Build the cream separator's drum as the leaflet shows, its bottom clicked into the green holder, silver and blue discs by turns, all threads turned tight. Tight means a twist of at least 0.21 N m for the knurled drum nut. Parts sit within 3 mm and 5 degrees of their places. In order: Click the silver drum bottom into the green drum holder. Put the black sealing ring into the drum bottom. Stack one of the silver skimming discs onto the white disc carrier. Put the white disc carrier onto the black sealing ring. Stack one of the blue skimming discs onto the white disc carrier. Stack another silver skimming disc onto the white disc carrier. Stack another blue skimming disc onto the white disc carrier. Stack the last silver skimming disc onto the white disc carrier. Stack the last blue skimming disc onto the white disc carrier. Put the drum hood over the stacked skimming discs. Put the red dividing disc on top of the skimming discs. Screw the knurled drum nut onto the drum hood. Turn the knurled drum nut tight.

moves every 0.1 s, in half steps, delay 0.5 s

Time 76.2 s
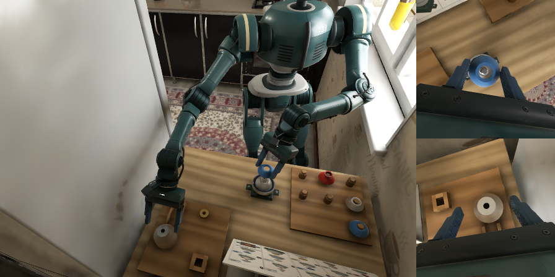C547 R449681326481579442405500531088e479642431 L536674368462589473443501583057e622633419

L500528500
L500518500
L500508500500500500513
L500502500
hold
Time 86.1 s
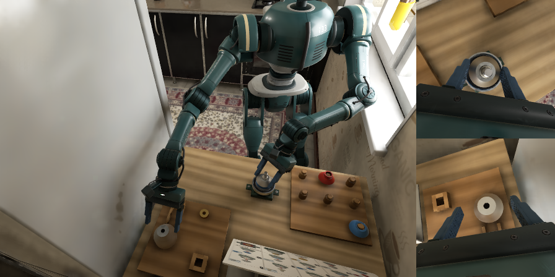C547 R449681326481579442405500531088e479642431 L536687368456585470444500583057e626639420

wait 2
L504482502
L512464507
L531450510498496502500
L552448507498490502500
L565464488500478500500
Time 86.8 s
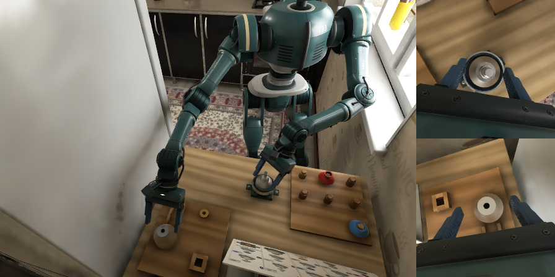C547 R449682326481579442405500531088e479642431 L536689368456585470444500583070e626640420

L570488466500468500500
L571504452498464500500
L571508450498462502500
L571510450498462502500
L571510450498462500500
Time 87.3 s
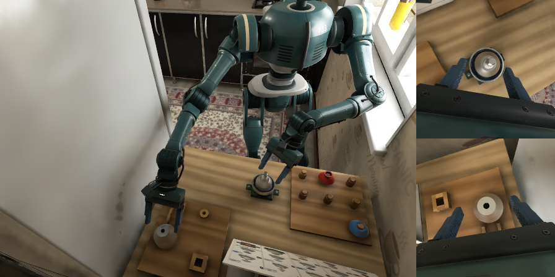C547 R449682326481579442405500531088e479642431 L543679369457584468441501581070e635638418

L569510450498462500500
L571510450498462502500
L571510450498462502500
L573508450498462500500
L571508450498462500500
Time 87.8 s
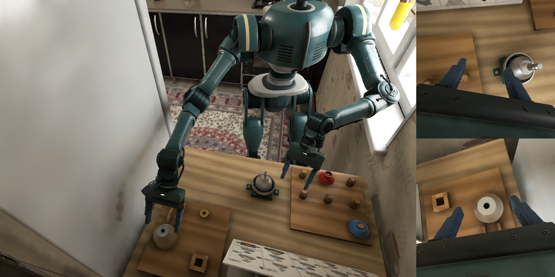C547 R449681326481579442405500531088e479642431 L560679359468584456420501560070e645638419

L571508450496462500500
L571510452496462500500
L571508454498462500500
L567508456498464502500
L562508460498466502500e486482491
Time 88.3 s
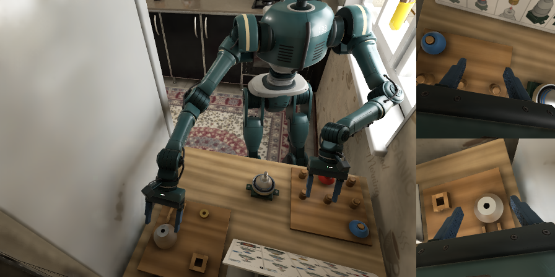C547 R449681326481579442405500531088e479642431 L581682344487583445403501525070e648638419

L548506469498474500500e486480491
L531502478498484500500
L515502491498492500500
L506498496
hold
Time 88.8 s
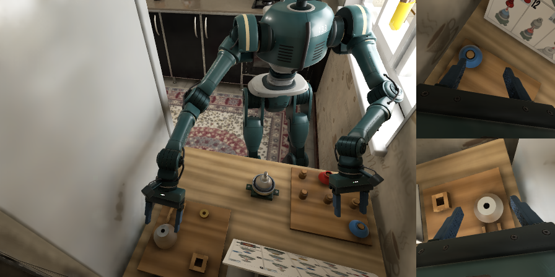C547 R449681326481579442405500531088e479642431 L600685331506582442401500489070e647637418

L500500500
L500502500
L500514496
L502526494
L502538494
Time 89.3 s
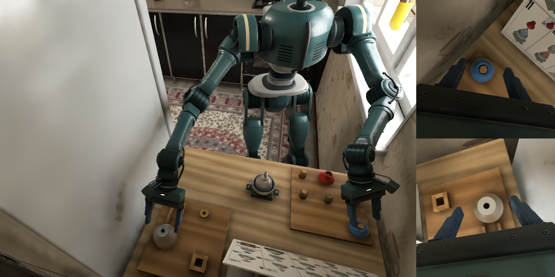C547 R449681326481579442405500531088e479642431 L608685326515581443403500475070e644634417

L500544494
L500540496
L500528498
L500516500e494498500
L500508500e498492496
hold
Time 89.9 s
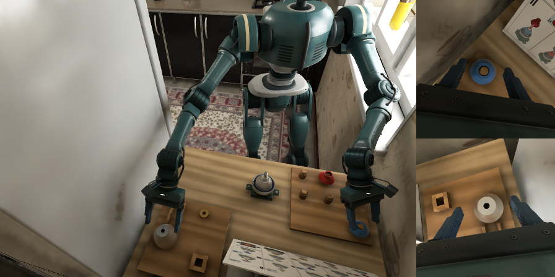C547 R449681326481579442405500531088e479642431 L608690325515581443403500475070e642636417

hold
hold
L500500500500500500483
hold
hold
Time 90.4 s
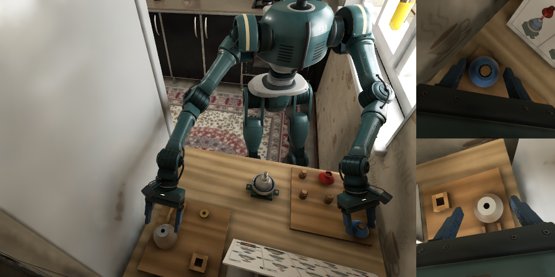C547 R449681326481579442405500531088e479642431 L608697324515581443403500475070e639637418

hold
hold
L500500502500500500493
L500500502500500500504
hold
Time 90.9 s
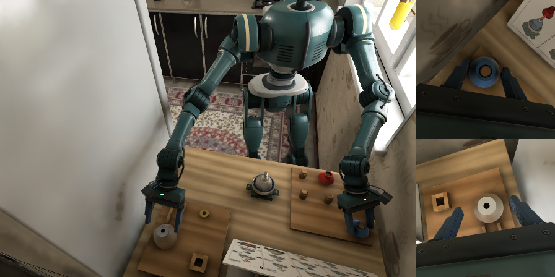C547 R449682326481579442405500531088e479642431 L608697324515581443403500475058e639636418

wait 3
L500482500
L496462502500502500500
L477452511502510500500
L459452524502520500500
L442460533500530500500
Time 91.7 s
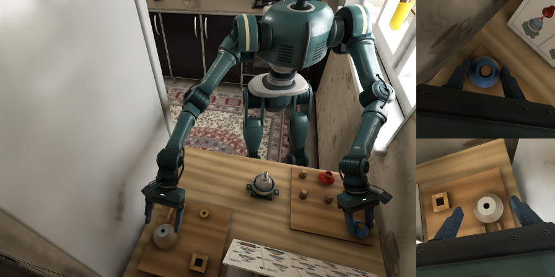C547 R449681326481579442405500531088e479642431 L608697324515581443403500475057e639637418

L430472540500536500500
L425478542500536500500
L423478542500536500500
L423478544500538500500
L423476546500538500500
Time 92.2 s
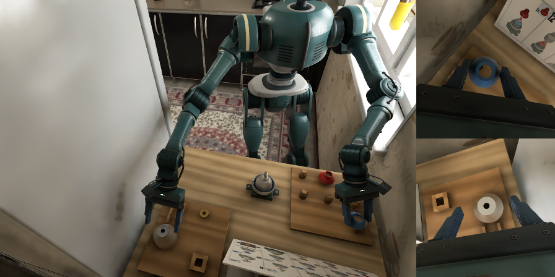C547 R449682326481579442405500531088e479642431 L602687328509581442401500486057e644634417

L423476546500538500500
L421476544500538500500
L423478544500538500500
L425478546500538500500
L423476548500538500500
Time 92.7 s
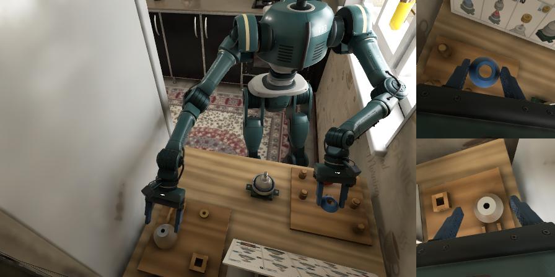C547 R449682326481579442405500531088e479642431 L582680340488581442402500520057e648633417

L425476546500538500500
L425476546500536500500
L425478548500536500500
L427486546500536500500
L438496540500532500500
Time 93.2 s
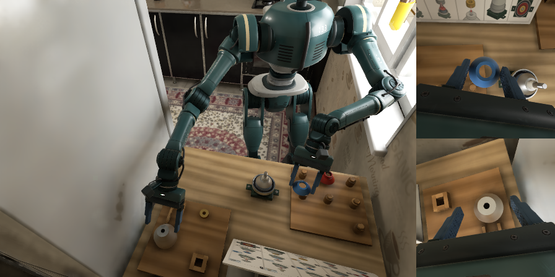C547 R449681326481579442405500531088e479642431 L561674352469580449415501553057e645631416

L456510530500522500500
L473518516
L488514507
L498506502500500500500
hold
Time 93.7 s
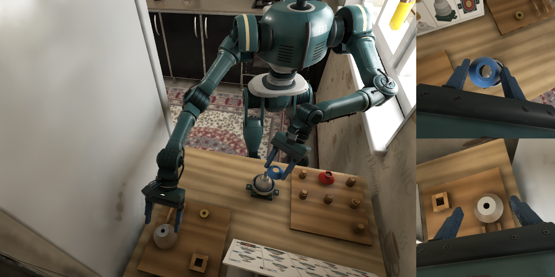C547 R449681326481579442405500531088e479642431 L541669365454580462438501578057e636629415

hold
L500512500
L500526500502500500500
L500542500
L500552500
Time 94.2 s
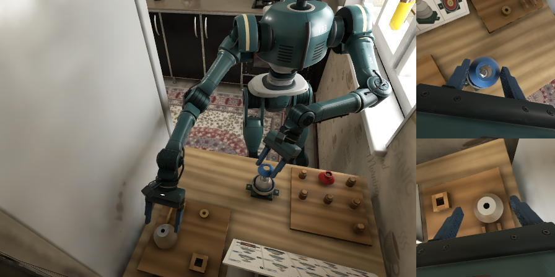C547 R449682326481579442405500531088e479642431 L536671368451580466443501582057e632630416

L500550498
L500540500
L500530500
L500524500
L500514500
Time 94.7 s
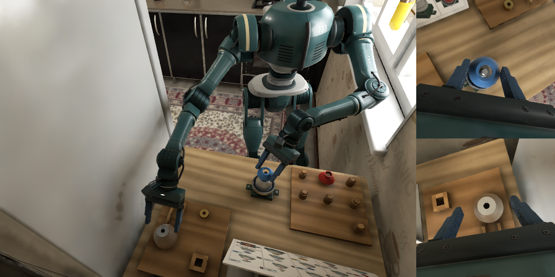C547 R449681326481579442405500531088e479642431 L536678368451581467443500582057e632633417

L500506500500500500513
L500502500
L500502500
hold
hold
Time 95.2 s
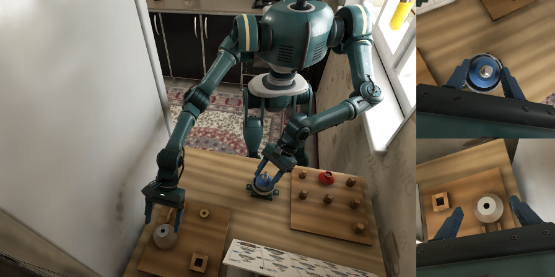C547 R449681326481579442405500531088e479642431 L536687368451580466443500582057e631637419

hold
L504482504
L507466510500498500478
L523460523502486498500
L540468538504474496500
L557482547506468496500
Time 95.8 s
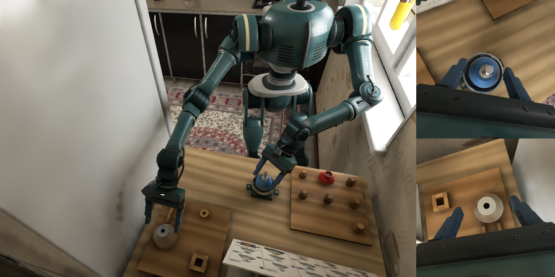C547 R449682326481579442405500531088e479642431 L536688368451580466443500582070e631638419

L571498548508466496500
L586506537508464494500
L595506524508464494500
L604506510506466494500
L608506496506470496500
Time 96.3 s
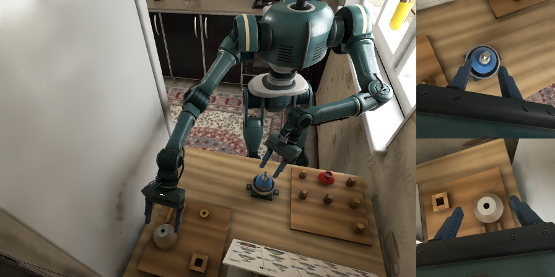C547 R449682326481579442405500531088e479642431 L541681373456582463436500577049e637635417

L611506486506472496500
L609506482506474496500e569488518
L601506480506476496500
L593504477504480496500
L571502482504484496500
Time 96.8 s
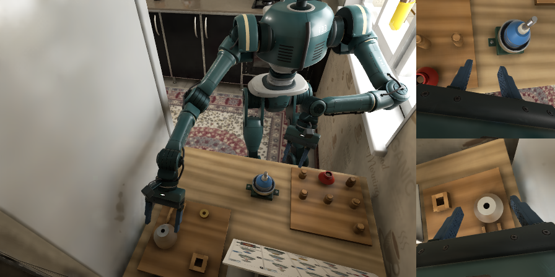C547 R449681326481579442405500531088e479642431 L567681381473586456414499550048e653638420

L547500489502490498500
L522500493
L506502498
hold
hold
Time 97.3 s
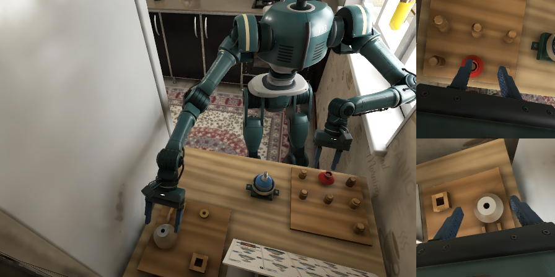C547 R449682326481579442405500531088e479642431 L594682376486589456405500530048e672636425

R498518496 L500510498
R499536490 L500522496
R501550490 L498534494
R500554492 L498538494
R500550496 L500534498
R500540498 L500526500
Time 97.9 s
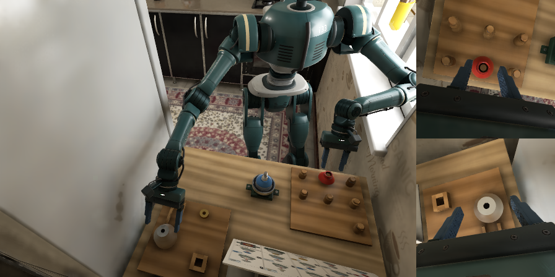C547 R449682326481579442405500531088e479642431 L598682375487589456404500528048e675635427

R500524500 L500514500
R500508500 L500506500
hold
L500500500
R500500500500502500480 L500500500500498500475
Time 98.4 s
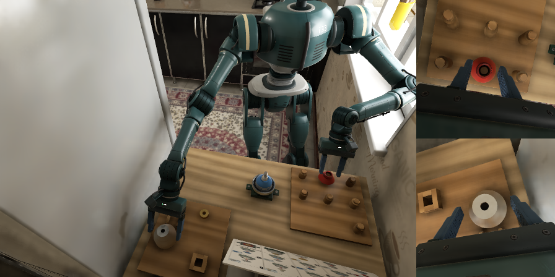C547 R449694324481579442405500531088e484642427 L598690374487589456404500528048e674639428

hold
R500502500
hold
hold
hold
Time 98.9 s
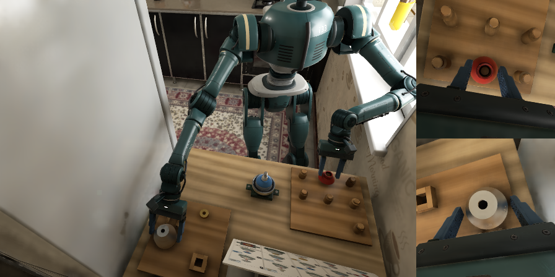C547 R449697324481579442405500531088e485642426 L598692374487589456404500527048e674640428

R500502500500500500494 L500500500500502500494
hold
hold
hold
hold
hold
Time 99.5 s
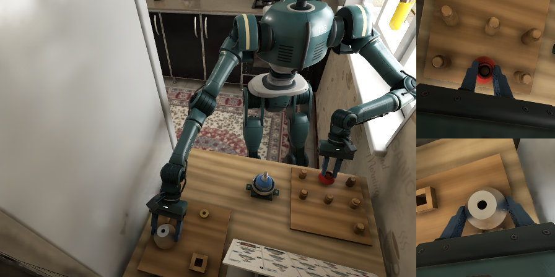C547 R449697324480579442405500532072e485642426 L598692374488589456404500527027e674640428

R500486502 L494484500
R502468502 L484466499
R510444505500498500500 L460450500500508500500
R523432511500496500500e477512525 L438444498500518500500
R543432521500490500500 L418450497500524498500
R563440528500484498500 L404462498500526498500
R574448532500480498500 L398468498500528500500
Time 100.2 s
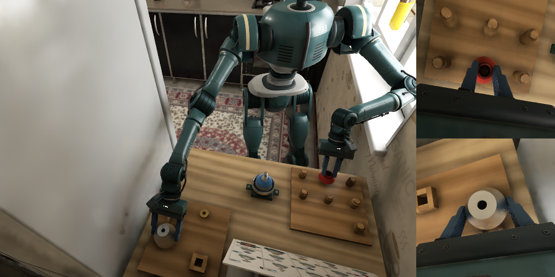C547 R449695324480579442405500532072e485643427 L598690374487589456404500527027e674639428

R576452534500480500500 L398468496498528502500
R574458534500482500500 L400466494498530502500
R568462530500484498500 L400464490498534500500
R551472521500488498500 L403464488498534500500
R533482514500492498500 L409464487498534500500
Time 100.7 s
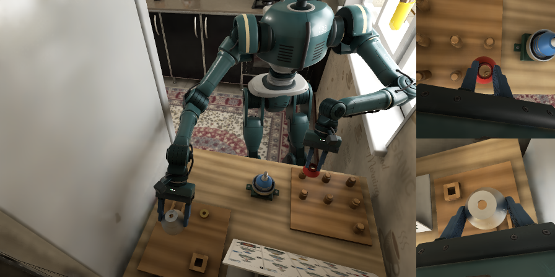C547 R460679329485579441403500524072e478646435 L577678373480589459411501545027e661634420

R516490507 L421472485500534502500
R504496502500498500500 L435484488500530502500
L453500489498520500500
L470510492498512500500
L486510495
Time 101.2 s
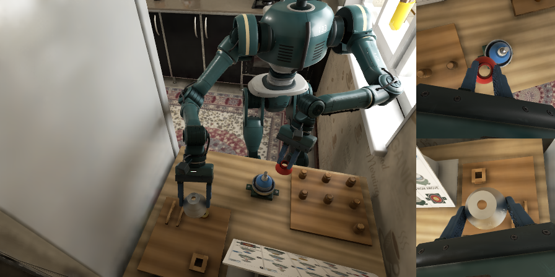C547 R476669336493579439401500511072e473648441 L553669371470589465426501567027e640628415

hold
hold
hold
L500514500
L500530500
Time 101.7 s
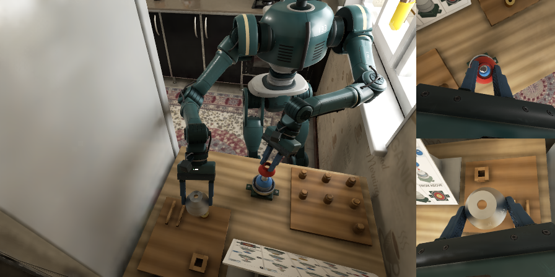C547 R478668337495579439400500509072e473648442 L537667368462588473444501583027e625624415

L502544500
L502552500
L500546500
L500534502
R500498500 L500524500
L502520500
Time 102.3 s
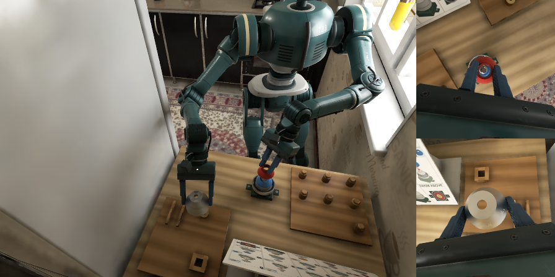C547 R478668337495579439400500509072e473648442 L536670368462588473444501583027e625626416

L500512500
hold
hold
hold
L500500500500500500516
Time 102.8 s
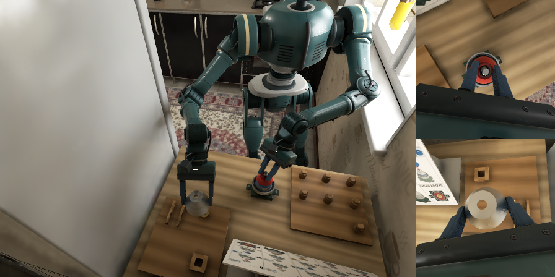C547 R478668337495579439400500509072e473648442 L537681368462588473444501583027e624631417

hold
hold
hold
R512500503500498500500
R530500504500494500500
R556500509500488500500 L502490502
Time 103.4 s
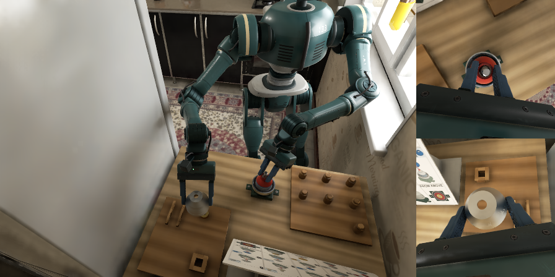C547 R478668337495579439400500509072e473648442 L537682368462588473444501583029e624632418

R581500517500482500500 L506474508
R599500524500478500500e516520501 L519458517500496500500
R607498528500474500500e518522499 L539448526500490500500
R604498536500474500500 L558458529500482500500
R602498546500474500500 L573480524502472500500
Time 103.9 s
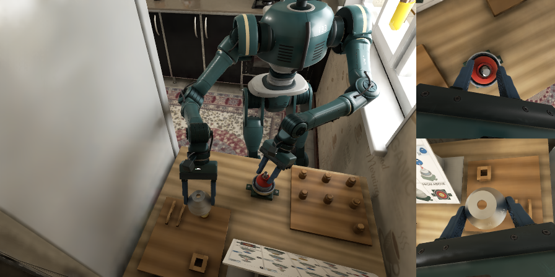C547 R481668338496579439400500507072e473648442 L537682368462588473444501583043e624632418

R597500556500474500500 L585500517502466500500
R593500561500472500500 L595512514502464502500
R588500567502474500500 L604516510500462502500
R578498569502476500500 L608514506500464500500
R565500560500480500500 L608512504502466498500
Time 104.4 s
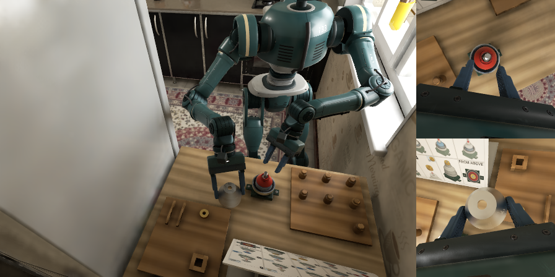C547 R506668344508579439401499486072e476653442 L544672373464588470438501578043e635629415

R543500545500484500500 L604512502502470500500
R525500525 L586510501500476500500
R509500511 L564508502500482500500
L536504500500490500500
R500500500500498500500 L516502499
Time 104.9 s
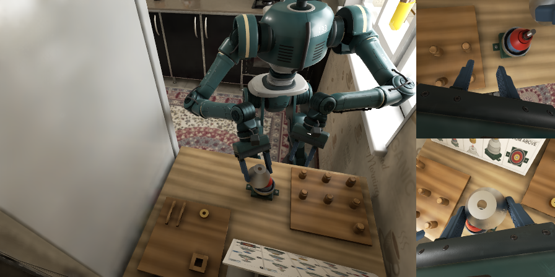C547 R531668361522579443407499463072e477657445 L571674377475588460416500553043e657632418

hold
hold
R500516500
R500534500502500498500
R500552500
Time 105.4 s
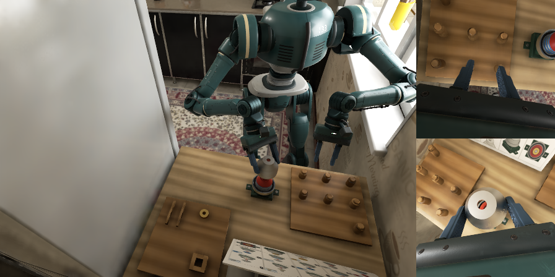C547 R537668367526579445410499456072e477658447 L590676377483588456407500536043e671633424

R500560500e506524526
R500556500e507522524
R500542500
R500532500
R500526500
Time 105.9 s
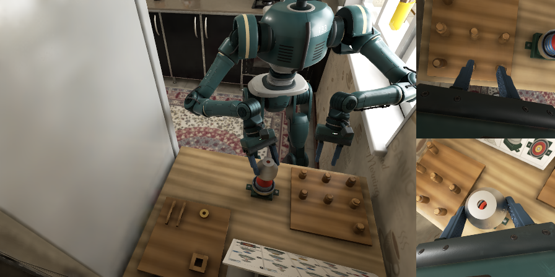C547 R538672367527580446411499455072e477658448 L591676377483588456407500536043e672633424

R500524500
R500520500
R500512500
hold
hold
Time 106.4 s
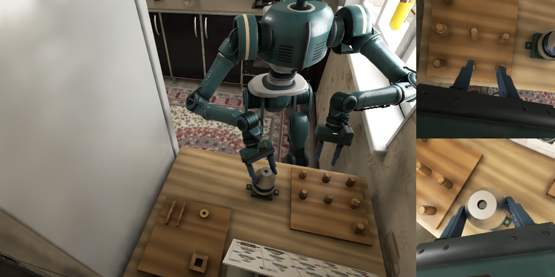C547 R537685367527580446411500455072e478663453 L591676377483588456407500536043e672633424

hold
R500500502500502500516
R500498500
R500498500500500500500
R500500500
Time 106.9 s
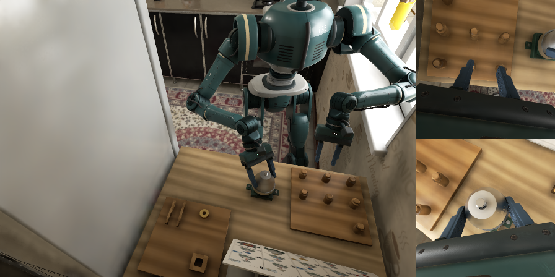C547 R537689367527580446411500455072e478664455 L591676377483588456407500536043e672633424

hold
R500500500
R500490502
R498476504
R491456514
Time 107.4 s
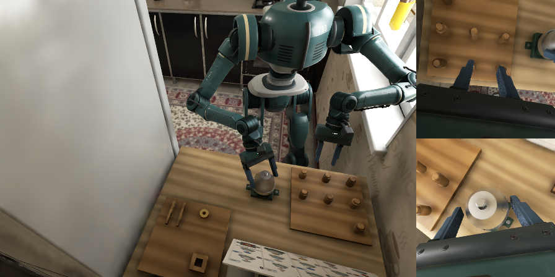C547 R537689367526580446410500456088e478664455 L591676377483588456407500536043e672633424

R480436527
R469438524504504500500
R453458507514512503500
R439482486522520503460
R430500468524522503460
R426512460526524504464
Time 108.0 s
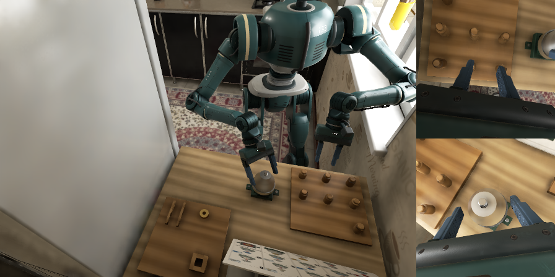C547 R537684369526580446410500456088e477662454 L591676377483588456407500536043e672633424

R426516458528524504500
R430518458526524504500
R430518458526524506500
R430516458526524506500
R430516458524524505500
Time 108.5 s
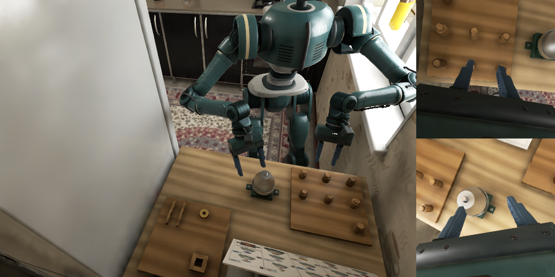C547 R523675369519587454405503468073e472656451 L591676377483588456407500536043e672633424

R430516458524524505500
R428516458526524506500
R432518458524524505500
R440524462522522505500
R453526473516516505500
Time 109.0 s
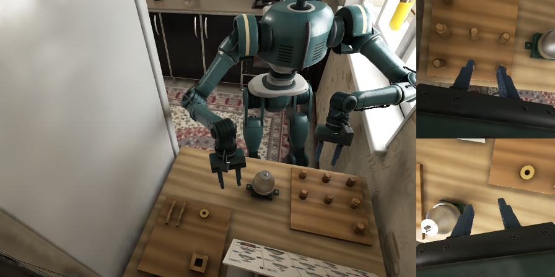C547 R504679357508596474401505491046e476650439 L591676377483588456407500536043e672633424

R469528482508508502500
R483524489502504502500
R492512496
hold
hold
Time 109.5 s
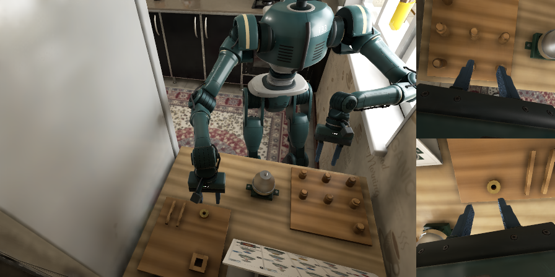C547 R486684347501600496401502514046e486639423 L591676377483588456407500536043e672633424

hold
R500514498
R502526500
R504538500
R502544500
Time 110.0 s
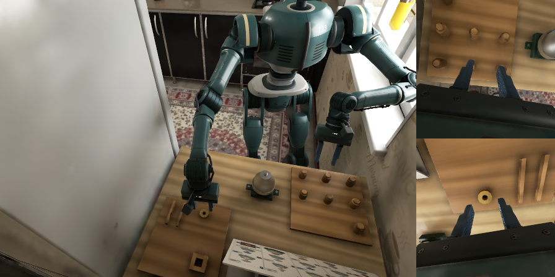C547 R481688345500600500402500518046e491635419 L591676377483588456407500536043e672633424

R502540500
R500530500
R500518500
hold
hold
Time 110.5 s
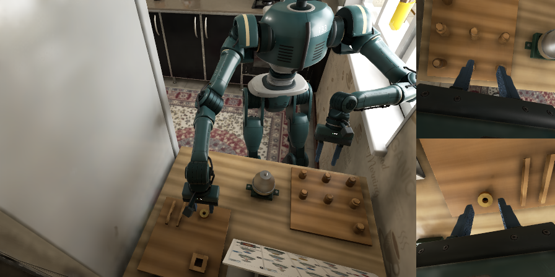C547 R481693345500600500402500519046e492636419 L591676377483588456407500536043e672633424

R500500498500500500475
hold
hold
hold
hold
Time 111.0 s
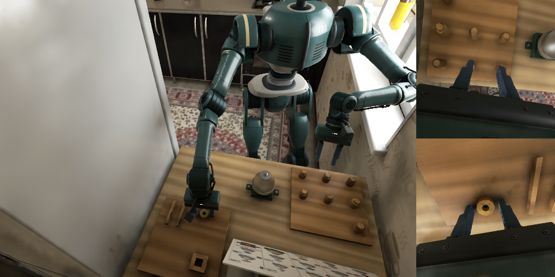C547 R482700345500600500402500518046e494637418 L591676377483588456407500536043e672633424

hold
hold
hold
R500488502
R502474502500492500500
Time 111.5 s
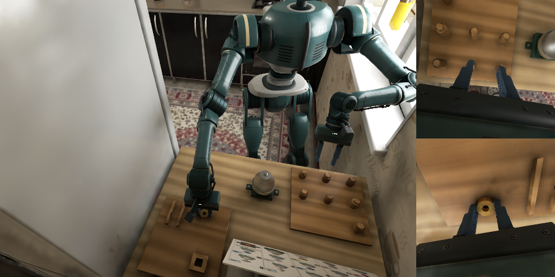C547 R482700344500600500402500518031e495636418 L591676377483588456407500536043e672633424

R510462503500458500500
R518456505500420500500e483504511
R527452510500402500500
R537454514500400500500
R549462519502400502500
R561470524502400500500
R567474524502400500500
